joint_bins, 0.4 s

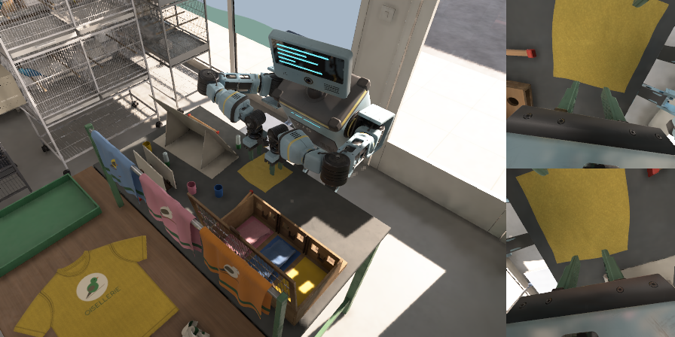R joints 134 41 -101 136 95 -81 6, 349 -141 73, 0 0 -100, 100 -4 0, 41. L joints 132 12 -97 118 97 -81 14, 353 -7 73, 0 0 -100, -100 2 0, 42. Torso joints 339. Base. Camera 1248 694 1242, -51 -48 -72, -69 73 0

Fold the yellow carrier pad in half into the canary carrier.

116 126 112 129 104 138 132 95 120 123 112 128 113 140 135 97 127 128 128 128
